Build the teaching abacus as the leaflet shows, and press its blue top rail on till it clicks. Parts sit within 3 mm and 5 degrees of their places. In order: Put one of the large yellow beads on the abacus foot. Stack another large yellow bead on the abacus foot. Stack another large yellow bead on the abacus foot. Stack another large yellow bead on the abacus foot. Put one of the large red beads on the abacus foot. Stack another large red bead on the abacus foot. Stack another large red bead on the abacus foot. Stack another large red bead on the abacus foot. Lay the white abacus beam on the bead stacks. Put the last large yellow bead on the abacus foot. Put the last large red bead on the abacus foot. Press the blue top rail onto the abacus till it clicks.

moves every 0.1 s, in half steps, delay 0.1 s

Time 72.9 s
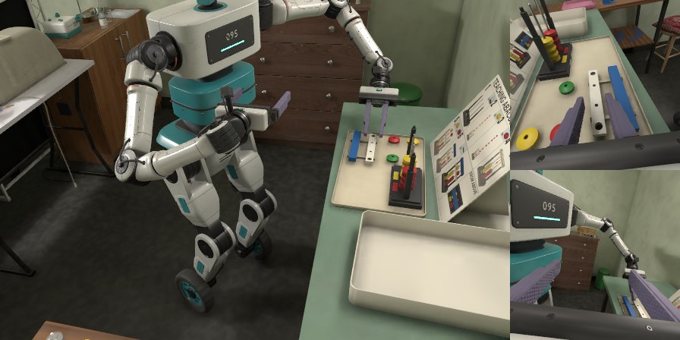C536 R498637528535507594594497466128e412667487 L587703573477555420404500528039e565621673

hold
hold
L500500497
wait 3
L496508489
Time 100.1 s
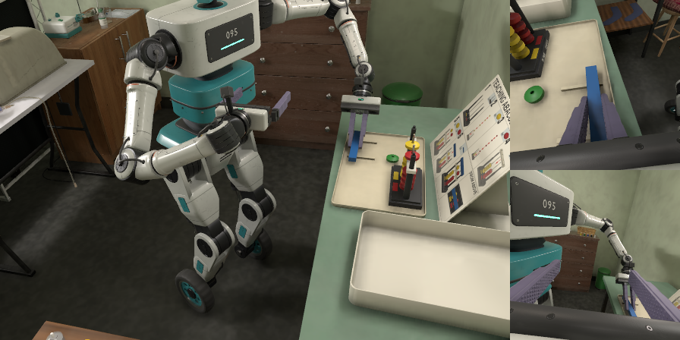C536 R498637528535507594594497466128e411666488 L571711566480568430404500528023e565621672

L497470487
L496446473
L497426459
L506424445
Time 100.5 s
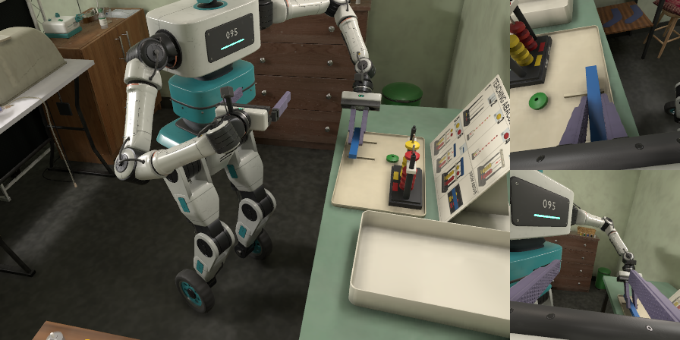C536 R498637528534507594594497466128e411666488 L571704564480568430404500528023e565618672

L517432431e520468450
L526442421e523474436
L531448417e521476430
L533450416e518480427
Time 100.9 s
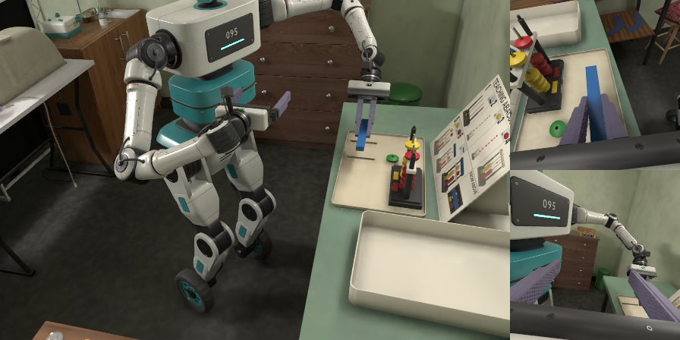C536 R498637528535507594594497466128e411666488 L574689549480569430404500528023e569612662

L533448416498500499500e515484425
L531450417e511484424
L531450417
L529446420
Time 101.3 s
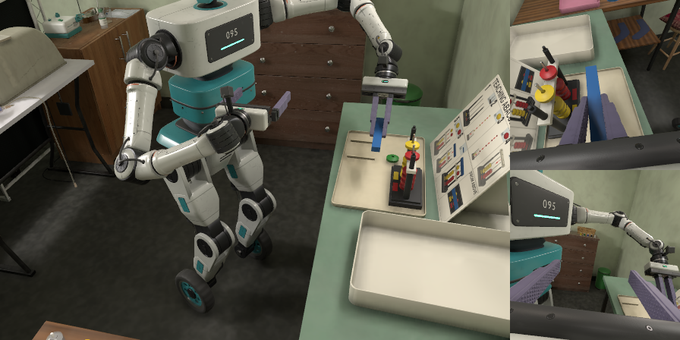C536 R498637528535507594594497466128e411666488 L581679531479569430404500528023e573608645

L524450427
L517460444
L511476465
L507488485
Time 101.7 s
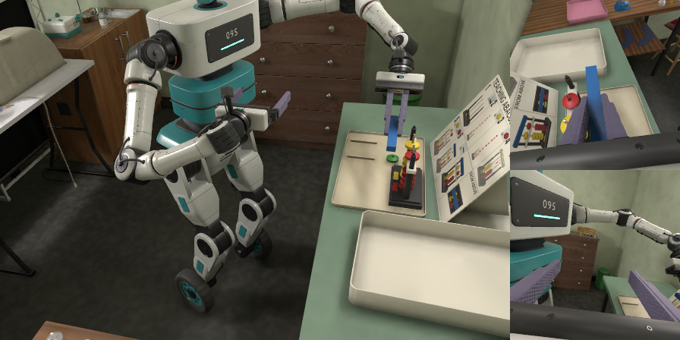C536 R498637528535507594594497466128e411666488 L586668516479569430404500528023e573605631

L503496497
hold
hold
L515500497
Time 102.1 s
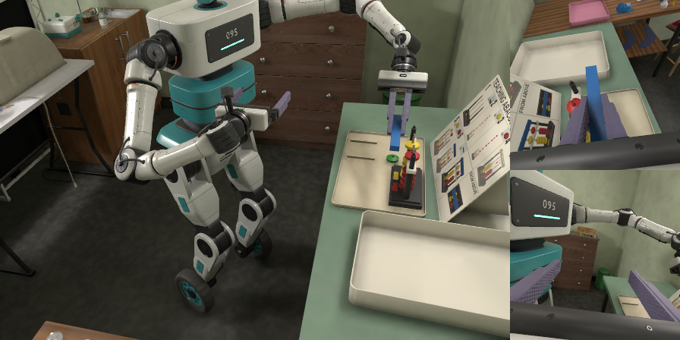C536 R498637528535507594594497466128e411666488 L587667514480568430404500528023e572605629

L532500492
L547500487
L553502486
L540504489
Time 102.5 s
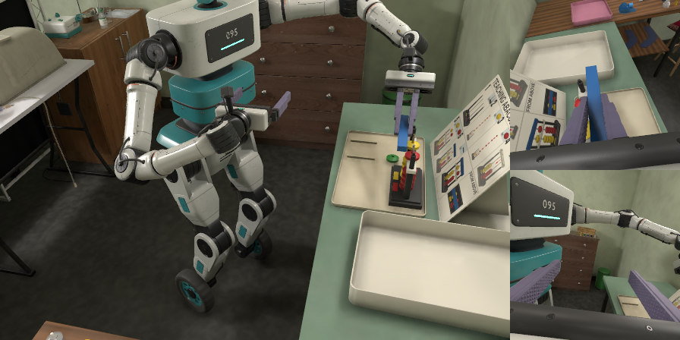C536 R498637528535507594594497466128e411666488 L593667512479568430404500528023e572607625

L523506493
L510508498
L503512500
L500510500
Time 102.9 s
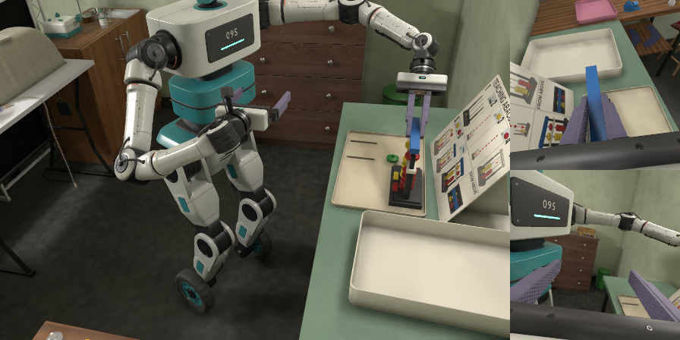C536 R498637528535507594594497466128e411666488 L599668511480568430404500528023e571611619

L500508500
hold
L500502500499500502500
hold
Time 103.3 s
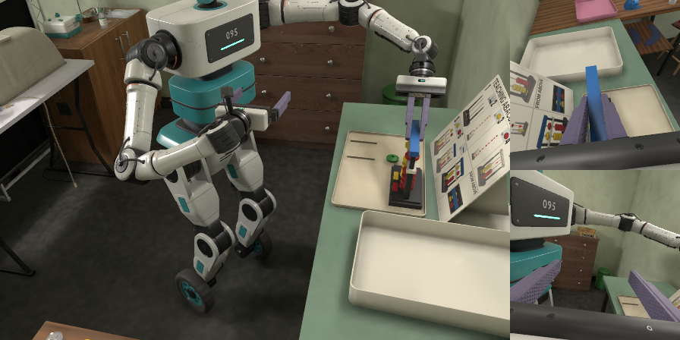C536 R498637528535507594594497466128e411666488 L599670510480568430404500528023e571612619

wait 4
L500498500
hold
hold
hold
L500506500
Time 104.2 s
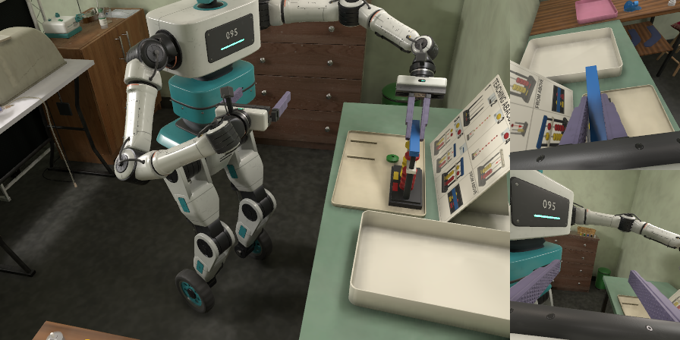C536 R498637528535507594594497466128e411666488 L599670510479568429404500528023e571612619

L500512500
L500516500
L500522500
L500528500
